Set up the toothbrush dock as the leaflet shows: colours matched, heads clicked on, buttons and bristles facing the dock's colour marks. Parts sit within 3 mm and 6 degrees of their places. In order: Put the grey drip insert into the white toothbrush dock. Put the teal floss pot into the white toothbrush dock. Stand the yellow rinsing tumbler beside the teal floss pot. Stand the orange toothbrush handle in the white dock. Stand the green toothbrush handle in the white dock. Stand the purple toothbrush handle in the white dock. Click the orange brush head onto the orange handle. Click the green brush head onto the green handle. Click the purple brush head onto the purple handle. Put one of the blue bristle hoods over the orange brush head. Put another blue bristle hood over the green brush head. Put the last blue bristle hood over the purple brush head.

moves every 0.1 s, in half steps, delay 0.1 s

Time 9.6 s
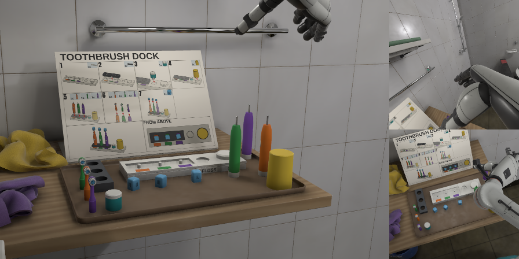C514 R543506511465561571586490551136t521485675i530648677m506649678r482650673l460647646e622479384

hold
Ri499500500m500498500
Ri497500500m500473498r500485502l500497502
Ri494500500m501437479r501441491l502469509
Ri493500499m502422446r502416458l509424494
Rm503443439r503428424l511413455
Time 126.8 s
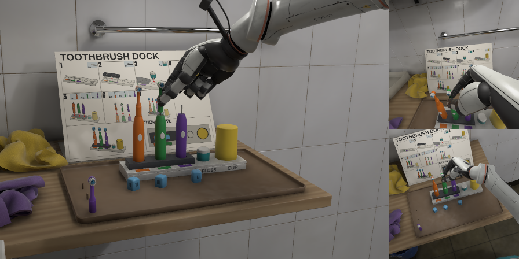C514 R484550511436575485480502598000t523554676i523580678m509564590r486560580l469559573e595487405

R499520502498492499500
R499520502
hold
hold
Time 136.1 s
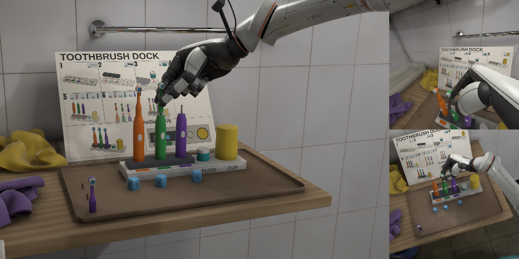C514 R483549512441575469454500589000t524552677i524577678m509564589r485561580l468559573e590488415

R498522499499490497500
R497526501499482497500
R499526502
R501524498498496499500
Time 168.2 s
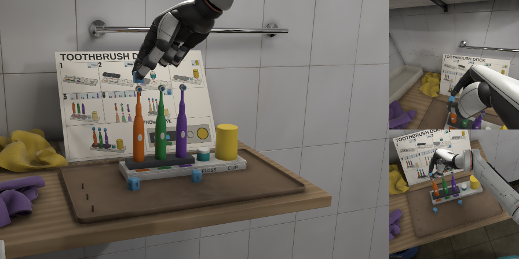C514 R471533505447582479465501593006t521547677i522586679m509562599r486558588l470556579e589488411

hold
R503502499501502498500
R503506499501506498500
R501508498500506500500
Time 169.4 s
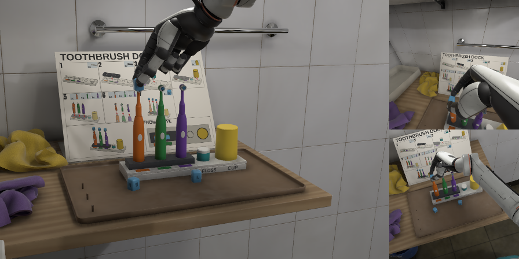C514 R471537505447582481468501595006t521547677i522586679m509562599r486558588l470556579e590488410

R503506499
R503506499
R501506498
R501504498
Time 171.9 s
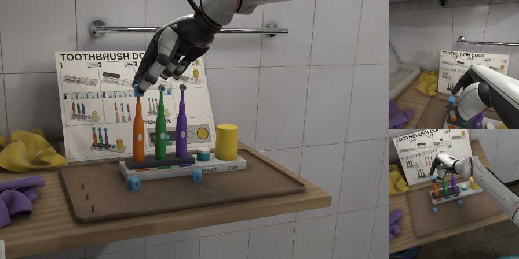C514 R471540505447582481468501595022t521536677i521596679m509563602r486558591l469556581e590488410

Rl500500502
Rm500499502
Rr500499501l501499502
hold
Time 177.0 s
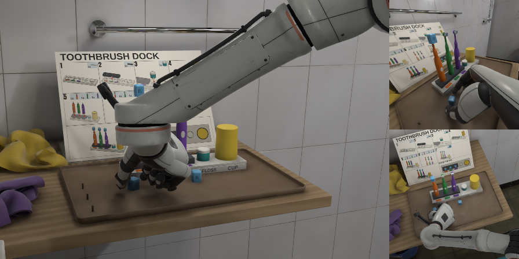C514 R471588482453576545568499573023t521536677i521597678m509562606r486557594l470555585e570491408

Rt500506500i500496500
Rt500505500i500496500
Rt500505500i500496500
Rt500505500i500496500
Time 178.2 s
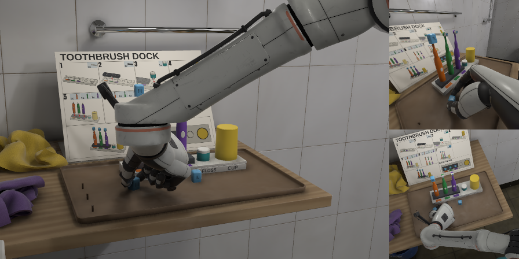C514 R471588482453576545568499573004t521549676i522586677m509561602r486557590l470555582e570491408

Rm500500495r500500496l501501496
Rr500500496
Rm500500496r500501496l500501497
R502494501t501507498i501494498m500500496r499501496l500501497
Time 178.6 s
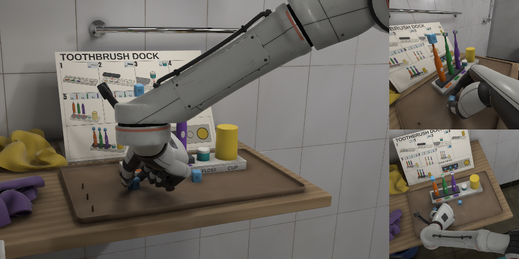C514 R471588482453576545568499573004t521549676i522586678m510562597r487557586l471556578e570491408

R502472501t501505499i501495499m500500496r499501496l500501497
R503444499t501504499i501496499m500501496r499501497
R503416499i500497499m499501498r500502499l500501499
R502400501t500503499i500497499m499501501r500502501l500500501
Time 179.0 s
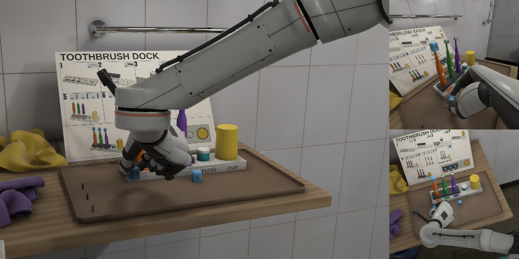C514 R470577482453576545568499573005t522549676i522587678m509563592r486558582l469558574e574490407

R502392501m500500503r500501502l500500502
R502392501i500498500m500499504r500500503l501499503
R502394501500498500500t500502500
R503400502502492501500m500500503r500500502l501499502
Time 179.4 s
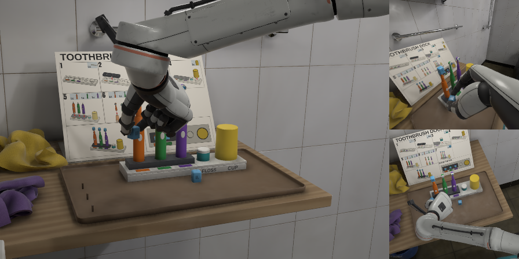C514 R470556482453576544568499573005t521549676i522588678m509562595r486559585l469557577e580489406

R506418509502480501500r500500502
R509436516502468501500i500497499m500500502l500500502
R513450521501464503500
R516460523499464502500
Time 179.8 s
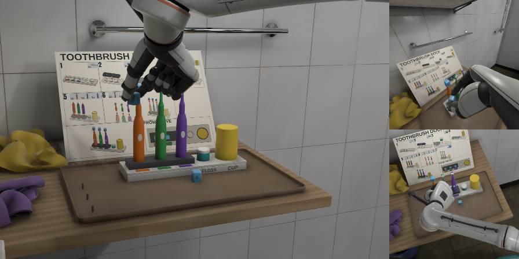C514 R471540484446576535554499584005t521548677i522587678m509562598r486559587l470557579e589487405

R518470527500464500500t501503499m500500501r500499501
R519476532502462501500
R520480535502462501500
R520484535500464500500
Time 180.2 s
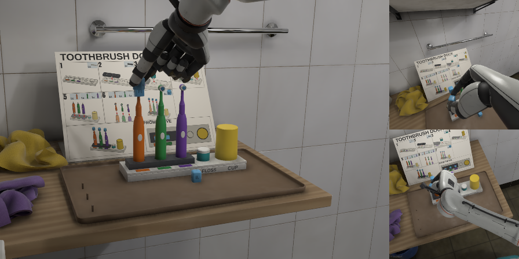C514 R474533490438577516524500597005t522549677i522588678m510562598r486558588l469557580e602487400

R520488535499466502500
R519490537501466503500
R517494536502470501500
R517496533502472501500
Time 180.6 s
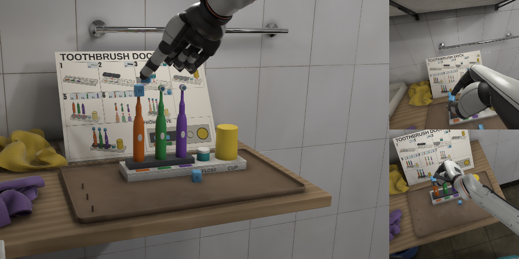C514 R477531497436577499499500600005t522549677i522588678m510562599r486558588l469557580e602487398

R518498534499472502500
R519498537499472502500
R518498538502474501500
R518500538502474501500
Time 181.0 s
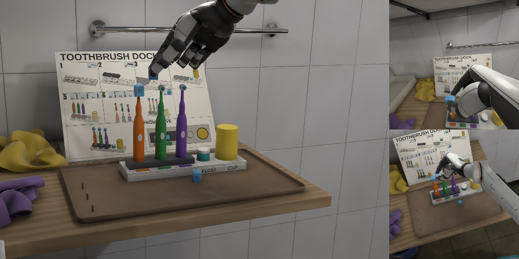C514 R480531503437576486480501598005t522549677i522588678m510562599r486558588l469557580e599487400

R519502537501476503500
R514508529501482503500
R509512518502488501500
R504510508500494500500
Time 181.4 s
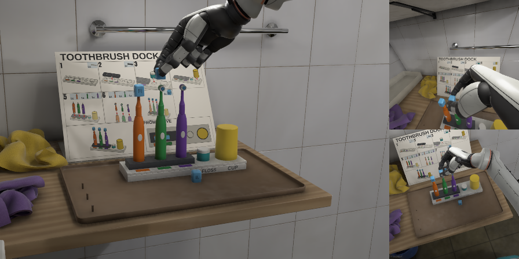C514 R483532509439576476464500593005t522549677i522588678m510562599r486558588l469557580e594487407

hold
R503500499
hold
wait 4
R501502498
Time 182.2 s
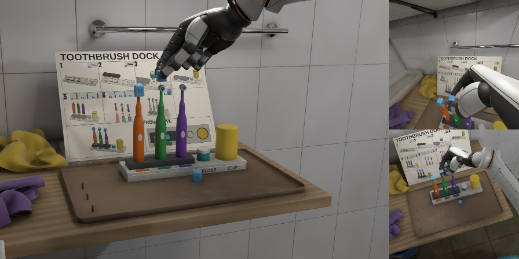C514 R483533510439576475463501593005t522549677i522588678m510562599r486558588l469557580e593487408

R502508497503500499500
R502510497
R504508498t499502500m499500501
R503506499
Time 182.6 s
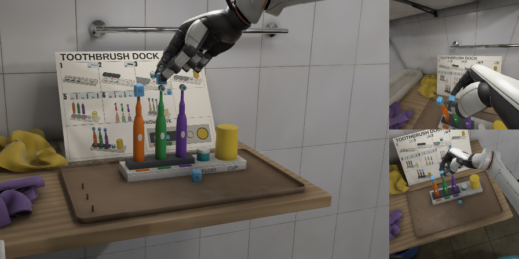C514 R483535510440576476463500593005t522549677i522588678m510562599r486558588l469557580e593487408

R503506499
R500508500
R501508498
R501508498
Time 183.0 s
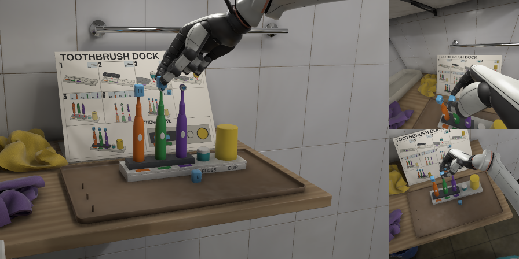C514 R483537510440576476463500593005t521548677i522588678m509561599r486558588l469557580e593487408

R503506499
R503506499
R501506498
R501508498
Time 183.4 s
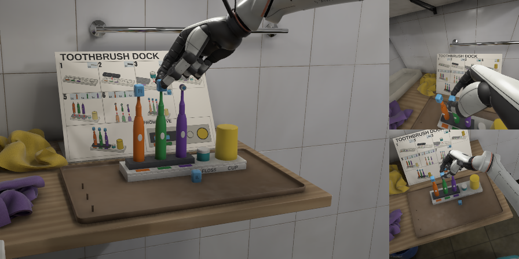C514 R484538510440576476463500593005t521548677i522588678m509561599r486558588l469557580e593487408

R501508498
R503506499
hold
hold
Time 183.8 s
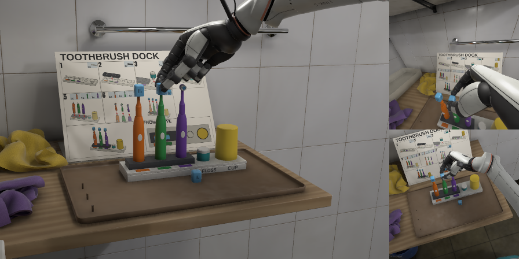C514 R484540510440576476463500593005t521548677i522588678m509561599r486558588l469557580e593487408

hold
Rt501503499
hold
hold
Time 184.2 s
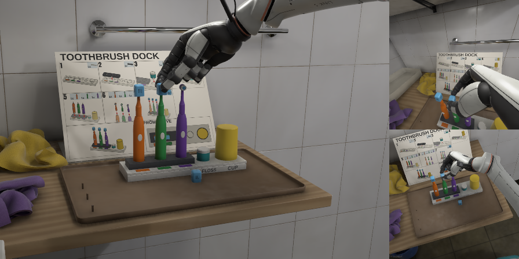C514 R484540510440576476463500593005t521548677i522588678m509561599r486558588l469557580e593487408

hold
R502500501
hold
R501500498
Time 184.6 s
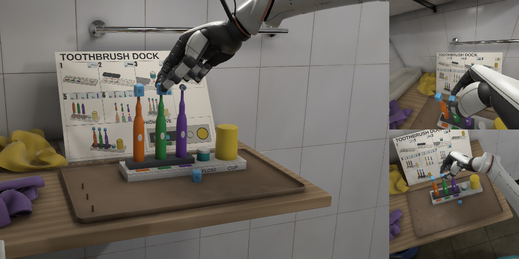C514 R484540510440576476463500593005t521549677i522588678m509561599r486558588l469557580e593487408

hold
hold
hold
hold
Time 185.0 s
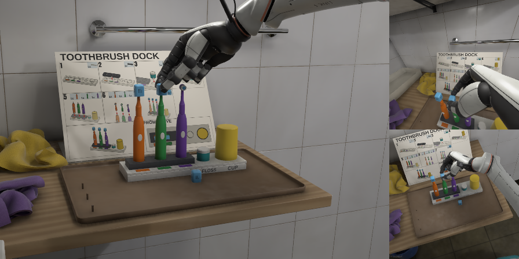C514 R484540510440576476463500593005t521549677i522588678m509561599r486558588l469557580e593487408

Rt500501500i500498500
Rt500501500i500499500
Rt500499500i500501500
Rt500498500i500502500
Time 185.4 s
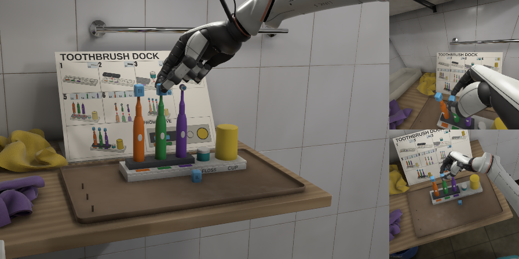C514 R484540510440576476463500593005t521548677i522588678m509561599r486558588l469557580e593487408

Rt500497500i499502500
Rt500497500i499503500
Rt500490500i499508500m500500502r500500502l500499502
Rt500490500i500508500m500500503r500500503l500500502
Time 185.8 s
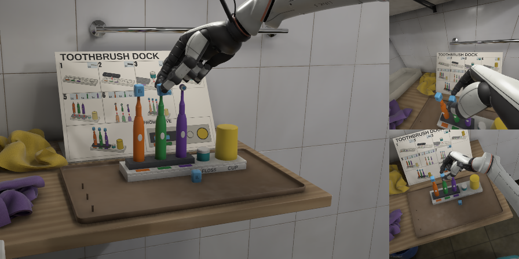C514 R484540510440576476463500593009t521546677i522590678m509562600r486558588l469557580e593487408

Ri500505500m500500503l501499503
Rm500500503r499500503l501500502
Rm500500503l500500502
Rr500499502l500500502
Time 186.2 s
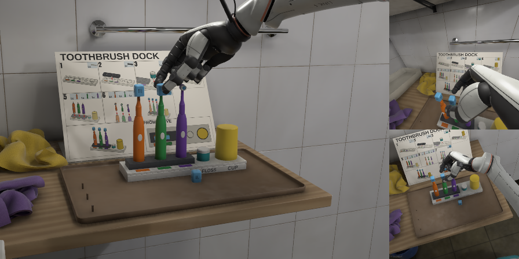C514 R484540510440576476463500593022t521536677i522597678m509562603r486558591l470556583e593487408

hold
Rl501499501
hold
hold
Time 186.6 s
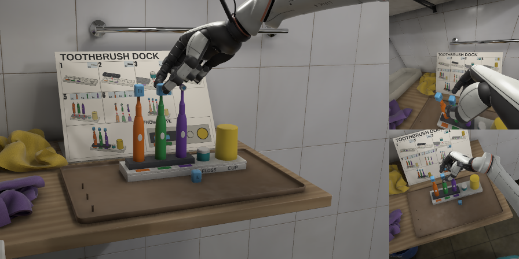C514 R484540510440576476463500593023t521536677i522597678m509561605r486557593l470556585e593487408

R506492502500502500500
R517482504500506500500
R525474502500516500500
R526476498500526500500
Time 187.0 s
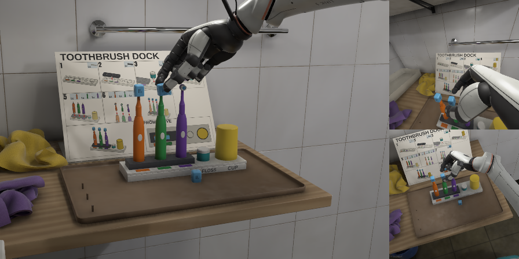C514 R486538511439576478467500594023t521536677i522597678m509561605r486557593l470555585e595487405

R523480494500532500500
R523486491500536500500
R521488490500536500500
R519490489500536500500
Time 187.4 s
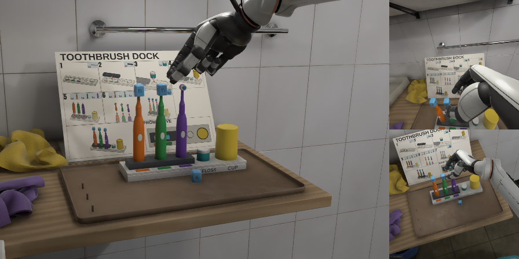C514 R490535510435576492487500599023t521536677i522597678m509561605r486557593l470555585e600487398

R518492488500534500500
R516494487500534500500
R515496488500536500500
R516496487500536500500
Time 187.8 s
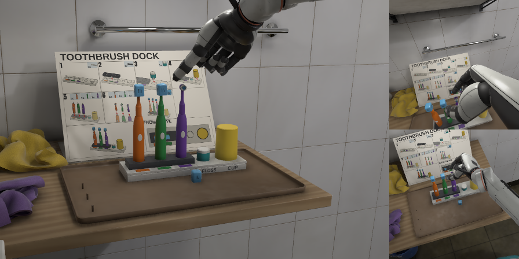C514 R494533509435575511517500598023t521536677i522597678m509561605r486557593l470555585e606488393

R514500486500536500500
R513502487500536500500
R511504488500536500500
R509508487500536500500
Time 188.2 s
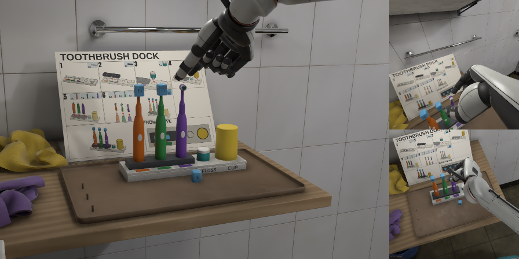C514 R498533507440575529544500590023t521536677i522597678m509561605r486557593l470555585e608488394

R509512487500536500500
R508514488500536500500
R505516489500536500500
R502518489500536500500
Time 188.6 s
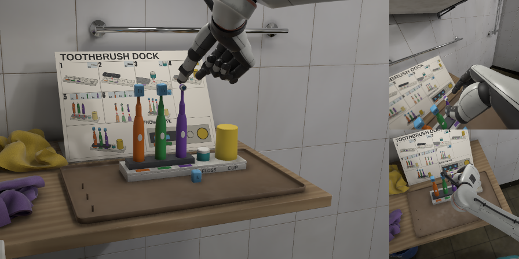C514 R500535505450574545566499575023t521536677i522597678m509561605r486557593l470555585e603487399

R502518489500536500500
R501520491500536500500
R499522490500538500500
R499524490501538498500
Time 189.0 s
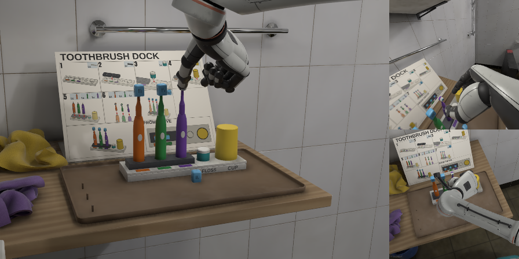C514 R501538504462573556582499557023t521536677i522597678m509561605r486557593l470555585e596487403

R499526490503536499500
R498534489502534501500
R500550486500528500500
R503576481
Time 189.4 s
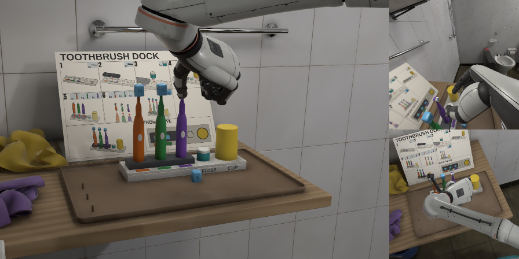C514 R502544502478572566595499533023t521536677i522597678m509561605r486557593l470555585e582488408

R507596476500504500500
R511600473
R509592475
R507576478
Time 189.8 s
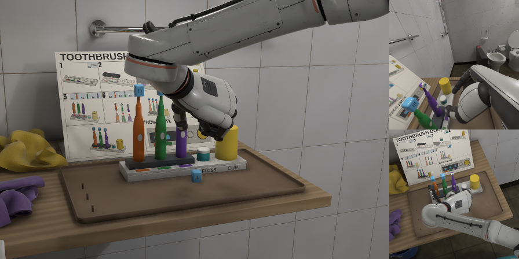C514 R504566496483571568597498526023t521536677i522597678m509561605r486557593l470555585e576490410

R508562481
R506546487
R506528492
R503512495
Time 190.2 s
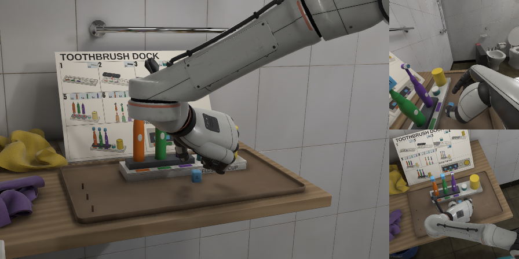C514 R504578493483571568596498526023t521536677i522597678m509561605r486557593l470555585e574490410

hold
hold
hold
hold
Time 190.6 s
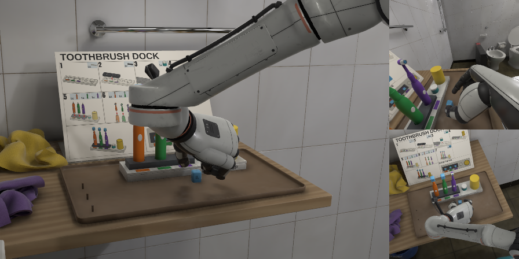C514 R505579492483572567596499526023t521536677i522597678m509561605r486557593l470555585e574490410

R501518510
R499536519
R498538521
R499526516
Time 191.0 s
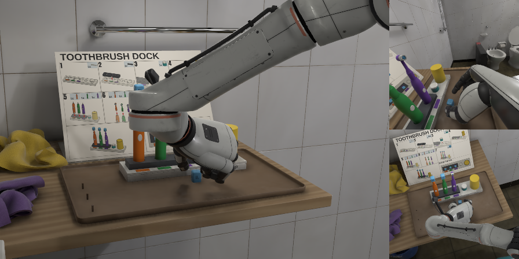C514 R504584494483572567596499526023t521536677i522597678m509561605r486557593l470555585e571491411

R502514508
R502504501
hold
hold
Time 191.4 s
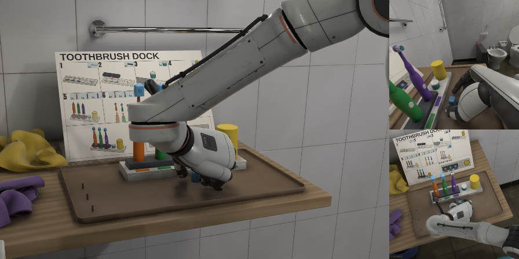C514 R504588497483572567596499526023t521536677i522597678m509561605r486557593l470555585e569492412

Rt500504500i499497500
Rt500506500i499495500
Rt500506500i500494500
Rt500506500i500494500
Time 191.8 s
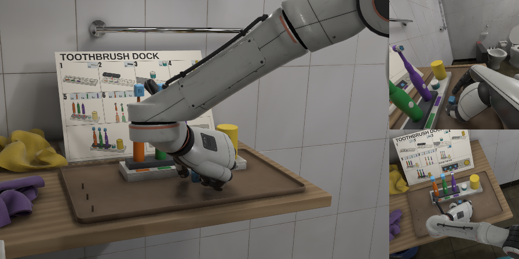C514 R504588496483572567596499526016t521541677i521593678m509561605r486557593l470555585e569492412

Rt500505500i501494500
Rt500505500i500494500
Rt500505500i501494500
Rt500505500i501494500
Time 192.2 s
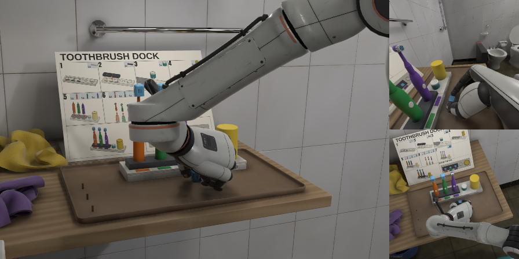C514 R504587496483572567596499526007t521546677i522587679m509562605r486557593l470555585e569492412

Rt500502499i500497499
Rt500505498i500494498m500500499r500501499l500500499
Rt501509497i501491497m500499495r500500496l501500496
hold
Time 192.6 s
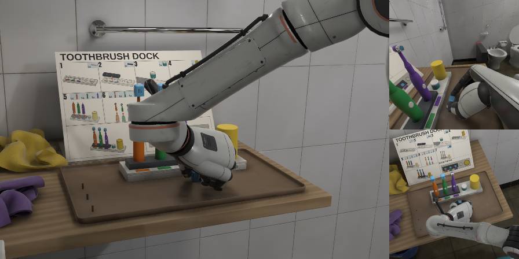C514 R504587496483572567596499526005t521547677i522585678m509562605r486557593l470555584e569492412

Rt501510497i502491497m500500495r500500496l501501496
Rm500500495r500500496l501501496
Rt501509498r500500496
Rm500500496r499501496l500501497
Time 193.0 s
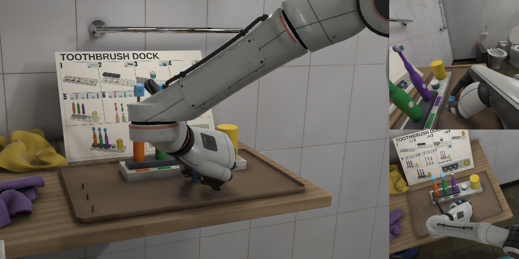C514 R504587496483572567596499526004t521548676i523585678m509562598r486557587l470556579e569492412

Rm500500496r499501496l500501497
hold
Rm500500496r500501496l500501497
hold
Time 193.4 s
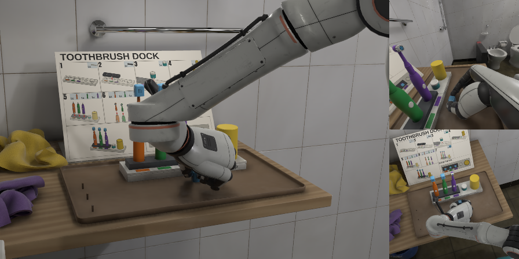C514 R504587496483572567596499526005t521547677i523585678m509562594r486557583l470557575e569492412

Rm500501497r500502498l500501498
hold
Rm500502498r499502499l500501499
R503496499t501508498i500492498
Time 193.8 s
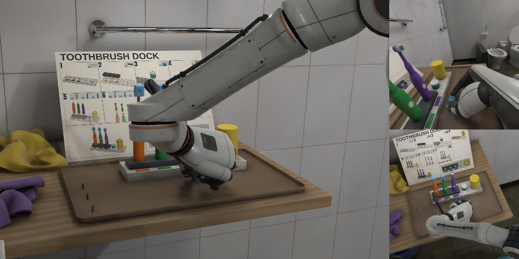C514 R504587496483572567596499526005t521547677i523585678m509563590r486559581l469559573e569492412

R503474499t501507498i500494498r499502499
R502448501t501506499i500495499m500500501r500501500l501500501
R502420501t501505499m500499503r500500502l501499502
R502402501t501504499i500496499m500499504r500499503l501499503
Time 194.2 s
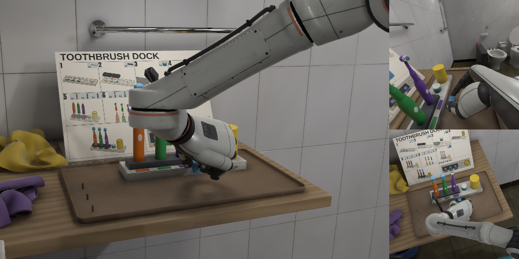C514 R504580496483572567596499527006t521547677i522585678m509564590r486561580l469559573e571491411

R502392501m500499504r500499503l501498503
R502394501t501503499m500500504r500499503l501499503
R502396501500498500500m499500504r500499503
R502406501500494500500i500496499l501499502
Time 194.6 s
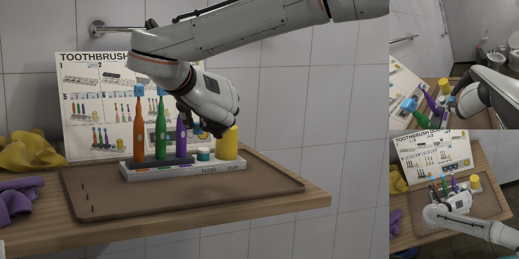C514 R504557496482573566596499527006t522547677i522585678m510563595r486559584l469557577e579489409

R505426503503482499500m500500503r500499502
R507454504503470499500t500503499l501499502
R507470504502464501500
R506474506502464501500
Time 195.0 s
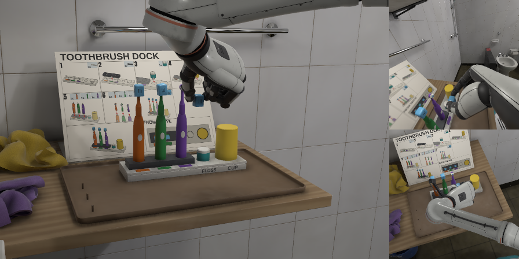C514 R504543497472573562591499542006t522547677i522585678m509562598r486558587l470556579e589487406

R506476506502464501500i500497499r500500501
R504478508502464501500m499499501
R503478509500462500500
R504480512500462500500
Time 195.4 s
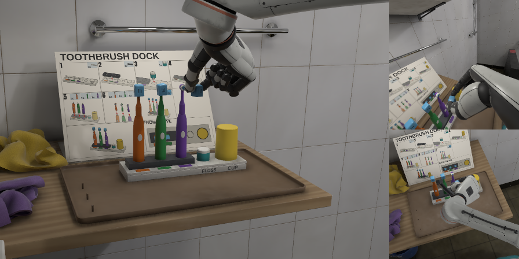C514 R503538498456572553576499566006t522547677i522585678m509562599r486558588l470556580e603487400

R504482512500464500500
R501484513499464502500
R500486514499464502500
R501486517502464501500
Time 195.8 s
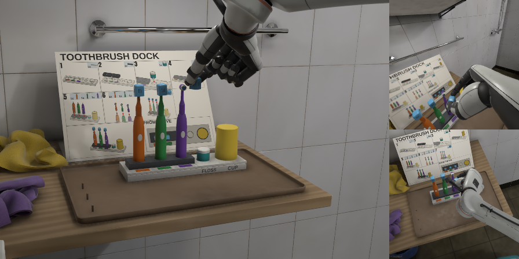C514 R502534501441573535551500586006t522547677i522585678m509562599r486558588l470556580e614489392

R499488519502462501500
R497490519499462502500
R497492519499466502500
R496492521502468501500
